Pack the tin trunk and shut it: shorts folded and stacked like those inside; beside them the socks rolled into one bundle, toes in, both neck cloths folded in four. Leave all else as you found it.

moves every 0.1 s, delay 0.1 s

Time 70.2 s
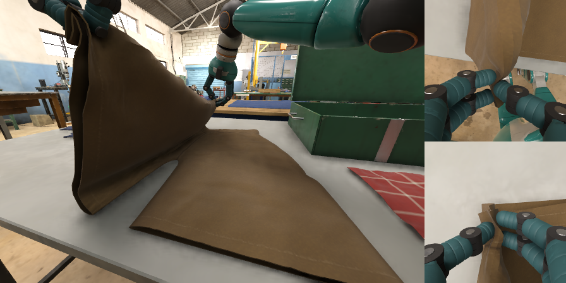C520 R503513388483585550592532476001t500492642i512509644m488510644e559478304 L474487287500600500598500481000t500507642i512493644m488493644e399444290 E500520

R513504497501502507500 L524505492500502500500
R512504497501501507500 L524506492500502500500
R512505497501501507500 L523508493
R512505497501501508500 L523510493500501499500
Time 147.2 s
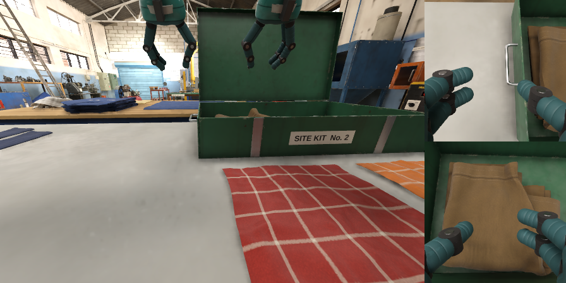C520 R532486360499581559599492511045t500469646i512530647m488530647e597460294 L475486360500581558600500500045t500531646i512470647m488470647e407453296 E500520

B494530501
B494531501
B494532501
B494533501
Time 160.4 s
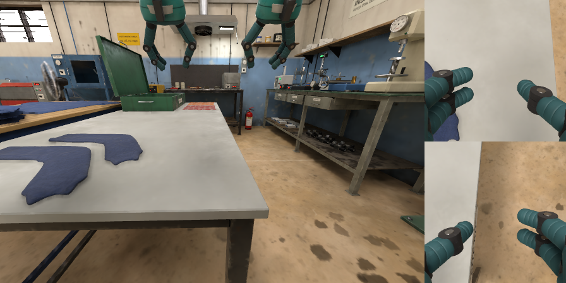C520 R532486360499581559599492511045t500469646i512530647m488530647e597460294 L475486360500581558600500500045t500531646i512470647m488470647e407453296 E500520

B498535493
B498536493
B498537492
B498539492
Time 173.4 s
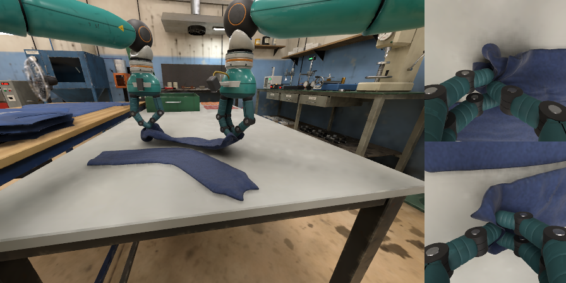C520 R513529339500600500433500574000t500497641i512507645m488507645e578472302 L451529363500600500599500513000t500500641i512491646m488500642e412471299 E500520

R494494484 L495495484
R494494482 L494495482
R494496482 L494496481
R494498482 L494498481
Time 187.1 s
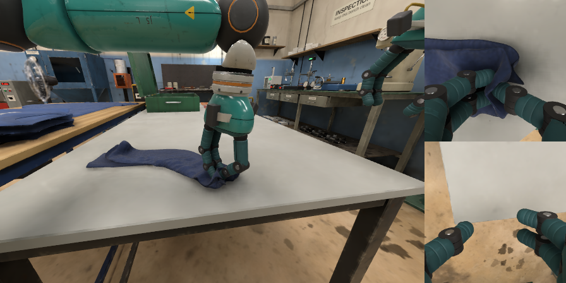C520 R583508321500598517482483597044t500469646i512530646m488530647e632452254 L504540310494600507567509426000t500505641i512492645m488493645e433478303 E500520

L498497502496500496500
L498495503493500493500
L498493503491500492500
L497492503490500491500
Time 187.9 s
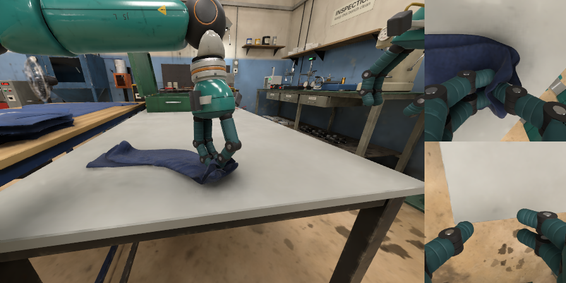C520 R583508321500598517482483597044t500469646i512530646m488530647e632452253 L503534312514598484566479428000t500505641i512493645m488494645e423480301 E500520

L496497504491500492500
L496498505490500492500
L495498505490500491500
L495499505490500491500
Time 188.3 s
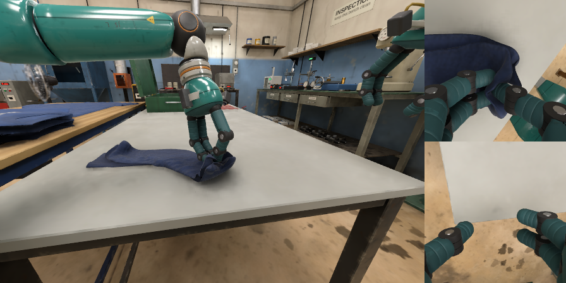C520 R583508321500598517482483597044t500469646i512530646m488530647e632452253 L501533314526592471562461432000t500505641i512493644m488494645e419483300 E500520

L495499505491500491500
L496499505491500491500
L496499505490500491500
L496499504490500491500
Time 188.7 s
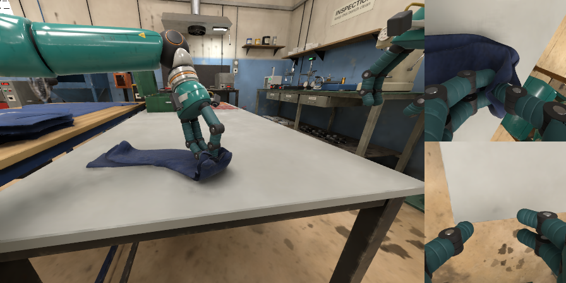C520 R583508321500598517482483597044t500469646i512530646m488530647e632452253 L499532316538583459555444439000t500505641i512493644m488494645e416487298 E500520

L495499504491500492500
L496499504493500493500
L498500503494500495500
hold
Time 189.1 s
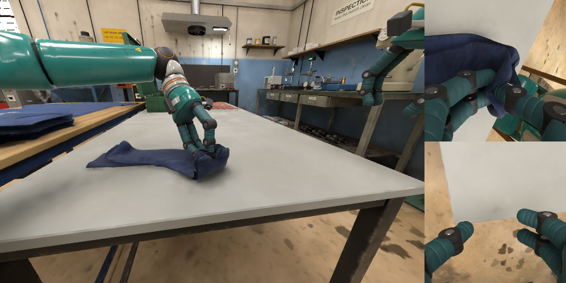C520 R583508321500598517482483597044t500469646i512530646m488530647e632452253 L498531317547572449548431447000t500505641i512493644m488494645e415491297 E500520

hold
hold
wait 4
L497501502499500499500
L495502505
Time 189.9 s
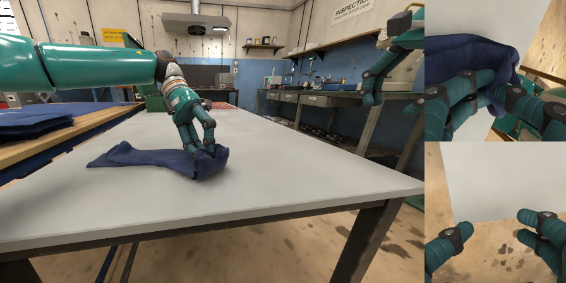C520 R583508321500598517482483597044t500469646i512530646m488530647e632452253 L498531318547571448548429448000t500505641i512493644m488494645e416492297 E500520

L494504507498500498500
L493505508497500497500
L493507507
L493508507499500499500t500482490i500516492m500516492
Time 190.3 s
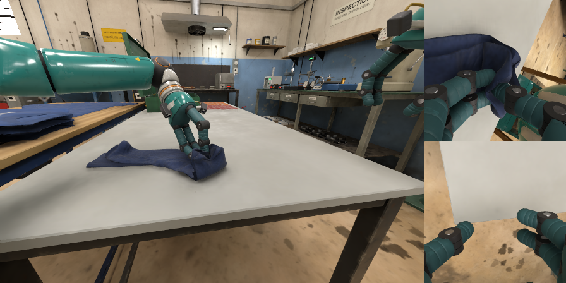C520 R583508321500598517482483597044t500469646i512530646m488530647e632452253 L495533321550567445545426450000t500505641i512493644m488494645e416493296 E500520

L495506505t500486493i500513494m500513494
L497504503t500487494i500512495m500512495
L500501501501500501500t500492497i500508497m500508497
L501499500t500503501i500499500m500499500
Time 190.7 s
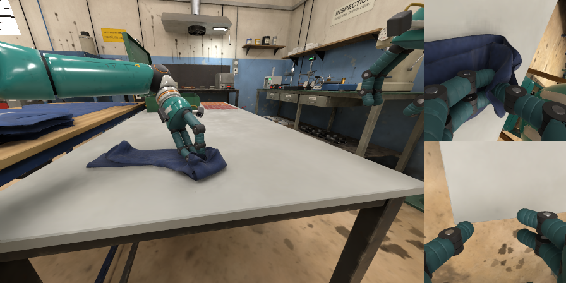C520 R583508321500598517482483597044t500469646i512530646m488530647e632452253 L493536323550567445545426451000t500505642i512492645m488493645e417494296 E500520

L501497499501500501500t500511503i500493501m500492501
L500498499501500501500t500511503i500493501m500492501
L500498500501500501500t500513502i500491501m500490501
L499498501501500501500t500506501i500495501m500494501
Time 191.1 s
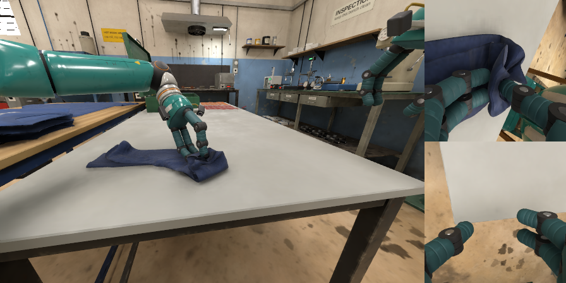C520 R583508321500598517482483597044t500469646i512530646m488530647e632452253 L493535322549569446546427449011t500514645i512486646m488487646e417493296 E500520

L497498504502500502500t500504500i500496500m500496500
L494498507502500502500m500498500
L492498509502500502500i500498500
L491499509502500502500t500502500m500498500
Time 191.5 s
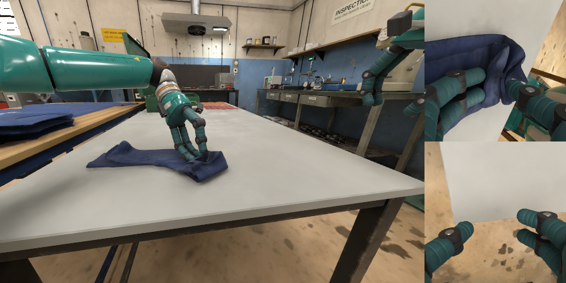C520 R583508321500598517482483597044t500469646i512530646m488530647e632452253 L491534324547571448548430448021t500520645i512482646m488482647e417492297 E500520

L491498509502500502500
L492497509503500502500t500502500i500497500m500497500
L494494507504500503500m500498500
L496491504505500505500t500503500i500496500m500497500
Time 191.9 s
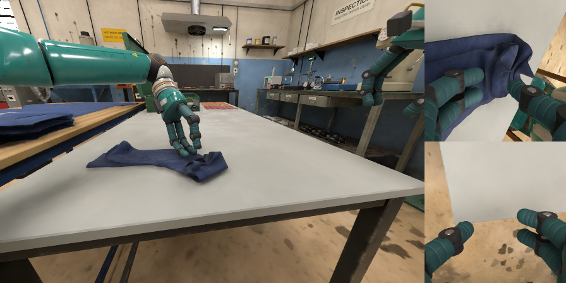C520 R583508321500598517482483597044t500469646i512530646m488530647e632452253 L488533328545575451550433445025t500522645i512480646m488479647e416489298 E500520

L498489502506500506500
L499487501507500506500t500504500i500496500m500496500
L499486501507500506500m500497500
L500485500507500506500t500504500i500496500m500496500
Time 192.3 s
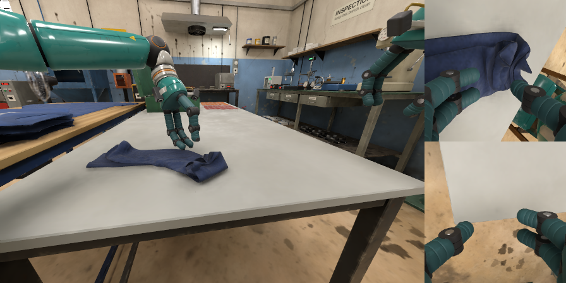C520 R583508321500598517482483597044t500469646i512530646m488530647e632452253 L487528329538582458555443439032t500525645i512476646m488476647e415485298 E500520

L500486500507500506500i500498500
L500486501506500506500t500503500i500498500m500497500
L500489501505500505500
L500492500504500504500i500499500m500499500
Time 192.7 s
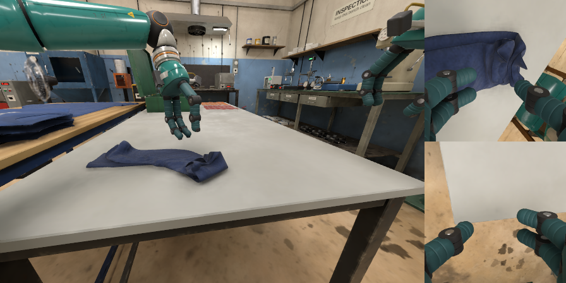C520 R583508321500598517482483597044t500469646i512530646m488530647e632452253 L487522330531589467560454434039t500529645i512473647m488473647e414479299 E500520

hold
L500498500
hold
hold
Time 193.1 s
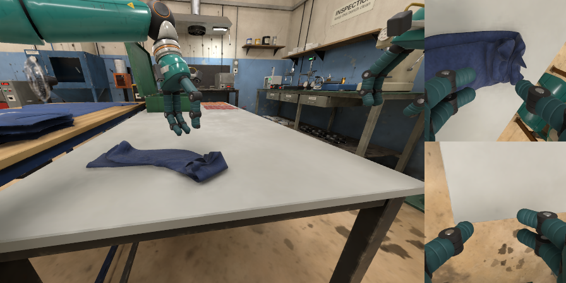C520 R583508321500598517482483597044t500469646i512530646m488530647e632452253 L486521330529591469561458433040t500529645i512472647m488472647e414477299 E500520

L503501497502500502500t500501500i500498500m500499500
L505502494505500505500t500503500i500496500m500496500
L508502491508500508500
L510502489510500509500t500504500i500496500m500496500
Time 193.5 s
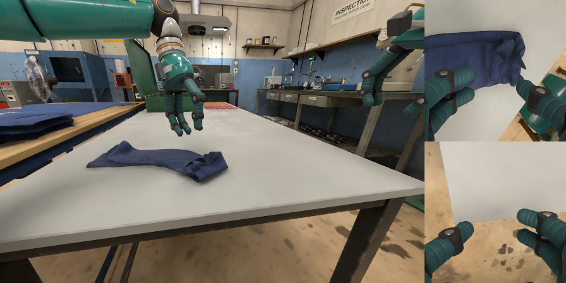C520 R583508321500598517482483597044t500469646i512530646m488530647e632452253 L488521328524593473563464431044t500531645i512470647m488470647e414476300 E500520

L512502488512500510500t500504500i500497500m500497500
L512503488512500510500t500504500i500496500m500496500
L511504488511500511500t500504500i500496500m500496500
L509505489511500511500t500503500i500496500m500496500e515490505
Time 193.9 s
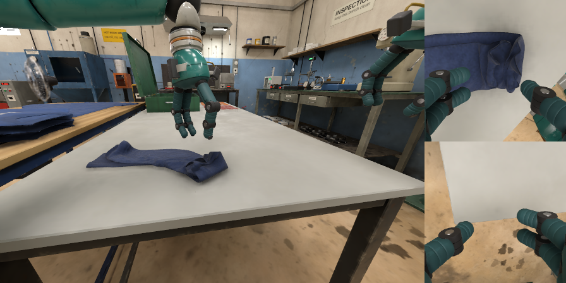C520 R583508321500598517482483597044t500469646i512530646m488530647e632452253 L493523323510599490567486427052t500535645i512466647m488466647e417473301 E500520

L508508491509500508500e513492504
L506511494507500506500e512498503
L504513496505500505500
L503515497504500504500
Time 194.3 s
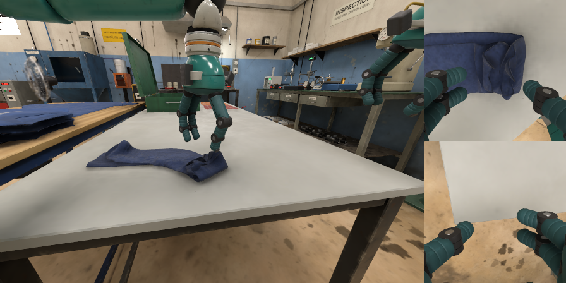C520 R583508321500598517482483597044t500469646i512530646m488530647e632452254 L495526320498600503567503426057t500537645i512463646m488463647e423470303 E500520

L501517498503500503500
L501518499502500502500
L500518499501500501500
L500517500
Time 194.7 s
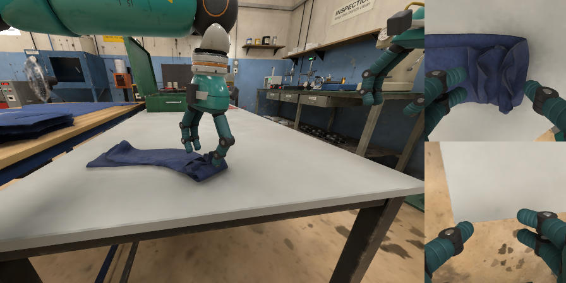C520 R583508321500598517482483597044t500469646i512530646m488530647e632452254 L496534319494600507567509426057t500537645i512463646m488463647e426473303 E500520

L500513500
L500510500
hold
hold
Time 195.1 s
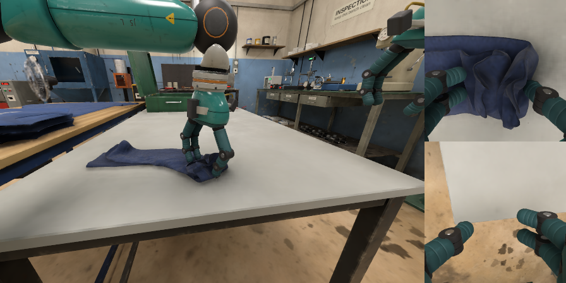C520 R583508321500598517482483597044t500469646i512530646m488530647e632452254 L496539319494600507567509426057t500537645i512463646m488463647e426476303 E500520

hold
Lt500501501
Lt500500501i500501500m500501500
L500501501
L499501501t500499500
L498501502t500491498i500506499m500507499
L498501503500500500500t500483496i500512498m500513498
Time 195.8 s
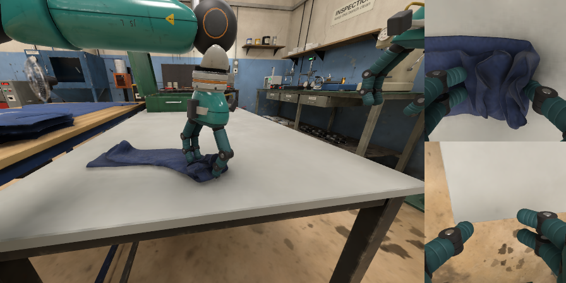C520 R583508321500598517482483597044t500469646i512530646m488530647e632452254 L496539319494600507567509426057t500537646i512464647m488464647e426476303 E500520

L498500503499500499500t500474493i500520496m500520496
L498499502497500497500t500477493i500519496m500519496
L497498502494500495500t500507503i500498502m500497502
L497498503493500493500t500513506i500494503m500494503
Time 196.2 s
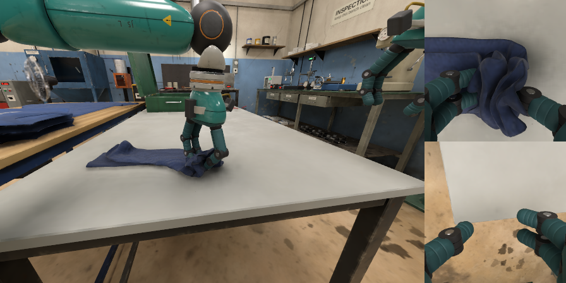C520 R583508321500598517482483597044t500469646i512530646m488530647e631452254 L495539320496600504567506426015t500513640i512481643m488482643e424476302 E500520

L497498503492500493500t500515506i500493503
L497498503492500493500t500502502i500499501m500500501
L498498503492500493500t500493498i500505499m500505499
L498499502492500493500t500494499i500504500m500505500
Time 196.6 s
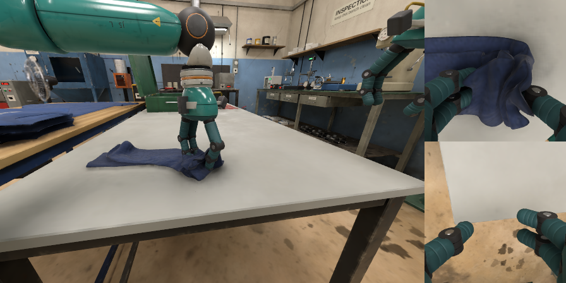C520 R583508321500598517482483597044t500469646i512530646m488530647e632452253 L494538322506600493567491426033t500526646i512476646m488476646e420478301 E500520

L497499503492500492500t500498500i500501500m500501500
L497499503492500492500t500492498i500505499m500506499
L497499503492500492500t500497501i500504501m500504501
L497500503492500493500t500497501
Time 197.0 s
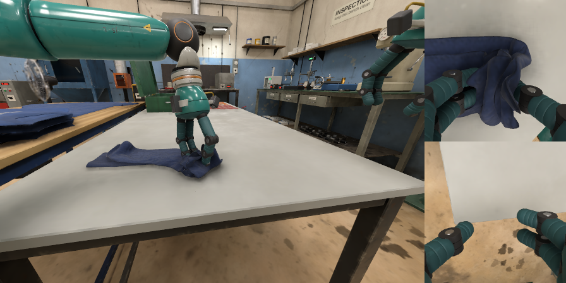C520 R583508321500598517482483597044t500469646i512530646m488530647e632452253 L493537323517597481565475428023t500520645i512480646m488480646e416481300 E500520

L498500502494500495500i500503501m500502501
L499499501496500496500t500495499i500504499m500504499
Lt500499500i500502500m500501500
Li500501500
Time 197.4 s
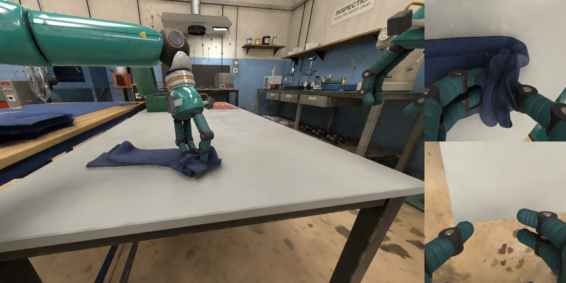C520 R583508321500598517482483597044t500469646i512530646m488530647e632452253 L492537323525593473562463431015t500516645i512484647m488485647e415483299 E500520

hold
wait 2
L500501501t500499500i500501500m500501500
L499501501499500500500t500497500i500504500m500504500
L499501501498500499500t500494498i500504498m500505498
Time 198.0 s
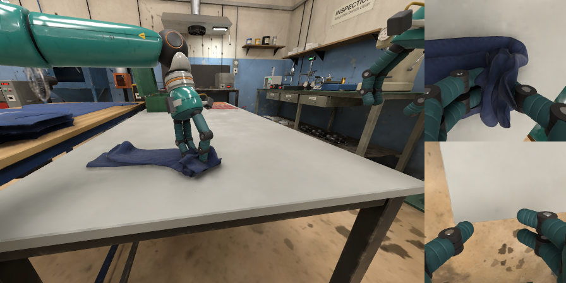C520 R583508321500598517482483597044t500469646i512530646m488530647e632452254 L492537324525593472562462431013t500516646i512485647m488485647e415483299 E500520

L499501501t500497500i500503500m500504500
L498501502499500498500t500495500i500505500m500505500
L498501502498500498500i500503501
Lt500495500i500505500m500506500
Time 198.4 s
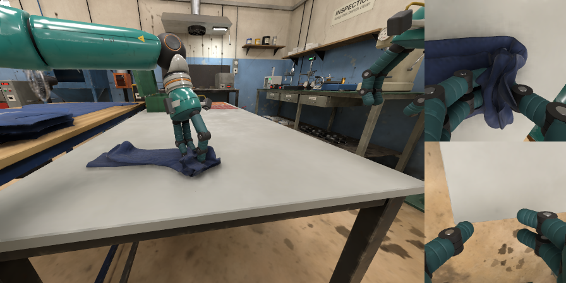C520 R583508321500598517482483597044t500469646i512530646m488530647e632452254 L492537324528591470561459432006t500512646i512489647m488490647e414484298 E500520

L500500501499500499500t500494499i500506499m500506499
Lt500498499i500507499m500507499
Li500507499m500508499
Li500508499m500508499
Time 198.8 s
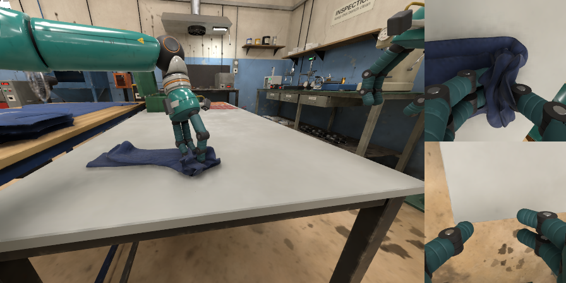C520 R583508321500598517482483597044t500469646i512530646m488530647e632452254 L491537325529591469561458433004t500513647i512491648m488492648e414484298 E500520

Li500508499
Lt500490496i500506497m500507496
L499500500t500481492i500512494m500513493
L499499500498500498500t500472486i500519489m500521489
L499498501495500496500t500466479i500525485m500526485
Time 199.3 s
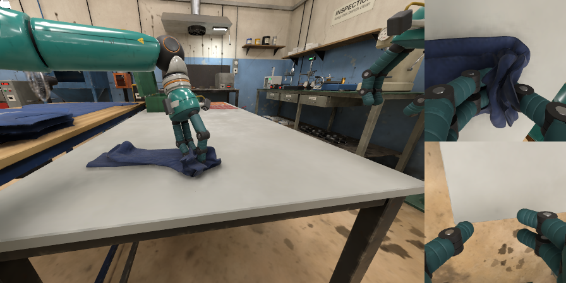C520 R583508321500598517482483597044t500469646i512530646m488530647e632452253 L491537325529591469561458433003t500514647i512494648m488495648e414484298 E500520

L499497502493500494500
L498496502491500492500t500467480
L498496502491500491500
L498495502491500491500
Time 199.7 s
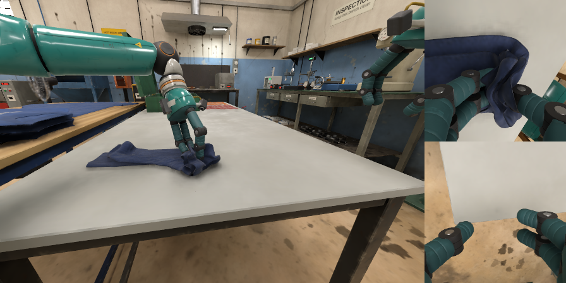C520 R583508321500598517482483597044t500469646i512530646m488530647e632452253 L491536325536584460557446438000t500512646i512495647m488495647e414486298 E500520

L498496502491500491500
L498496503491500491500
L498497503491501492500
L497497503491501492500
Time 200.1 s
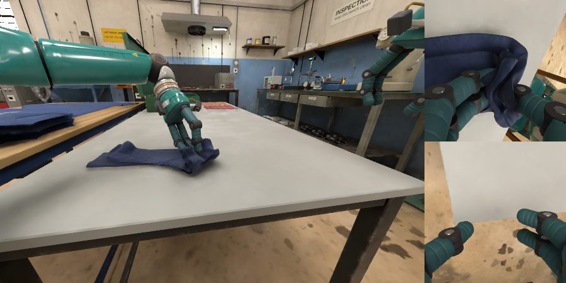C520 R583508321500598517482483597044t500469646i512530646m488530647e632452254 L490534326547573450549431446000t500511646i512495647m488496647e416489297 E500520

L496498504490500492500
L496499504491500492500
L496499504491500491500
L497499504491500491500
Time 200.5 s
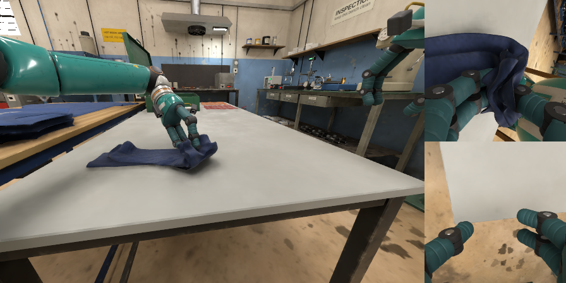C520 R583508321500598517482483597044t500469646i512530646m488530647e632452253 L489532327554559440540419456000t500511646i512495647m488496647e420492298 E500520

L497501504491500492500
L497501504492500493500
L497502504495500496500
L498503503497500498500
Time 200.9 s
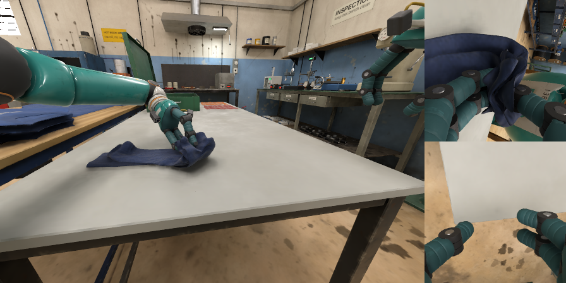C520 R583508321500598517482483597044t500469646i512530646m488530647e632452253 L487532329560544433529410468000t500511646i512495647m488496647e427494299 E500520

L499502501499500499500
hold
hold
hold
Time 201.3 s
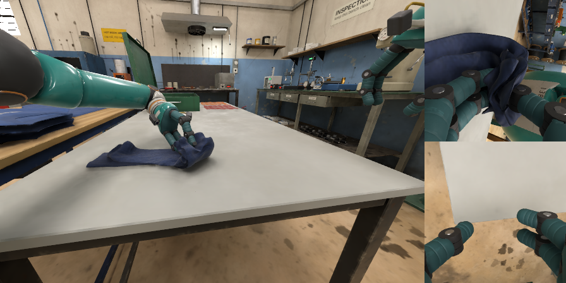C520 R583508321500598517482483597044t500469646i512530646m488530647e632452254 L487533330561541432527409470000t500511646i512495647m488496647e430494299 E500520

L499501501501497501500
L498501501501494502500
L497501500502491503500
L497500500503489503500
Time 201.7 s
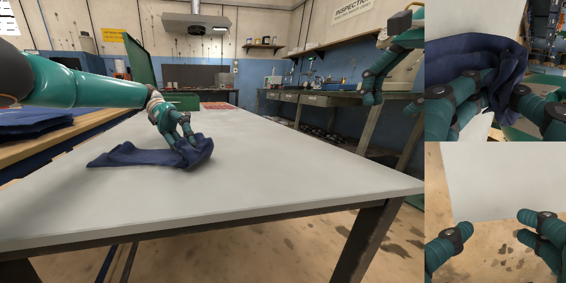C520 R583508321500598517482483597044t500469646i512530646m488530647e631452253 L486533330563542435530409470000t500511646i512495647m488496647e426495298 E500520

L496500500503488503500
L496500500503488504500t500469481i500523487
L497501500504491505500t500475487i500517491m500518490
L497500501504495505500t500489495i500504497m500504496
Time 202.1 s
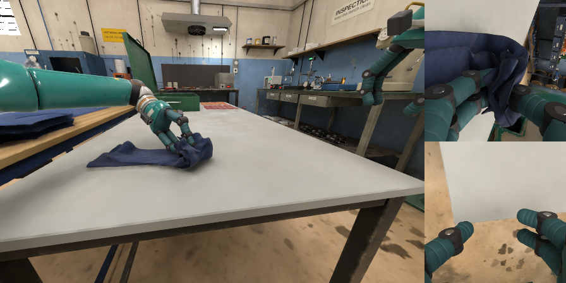C520 R583508321500598517482483597044t500469646i512530646m488530647e632452253 L485533330571549449540413472000t500511646i512495647m488496647e412497293 E500520

L497500502504498505500t500501499i500494500m500493499
L497500502504499506500t500501500
L498500502504500506500t500506500i500490500m500490500
L497501502504500506500m500492500
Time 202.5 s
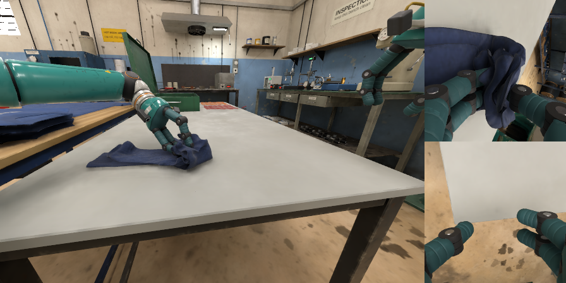C520 R583508321500598517482483597044t500469646i512530646m488530647e632452253 L484533331569557456548418469005t500512645i512490647m488490646e407495292 E500520

L497500502504500506500t500507500i500492500m500492500
L497500502504500507500t500504500i500497500m500497500
L497500502505500509500t500505500i500496500m500496500
L497500502506500510500t500504500i500496500m500496500
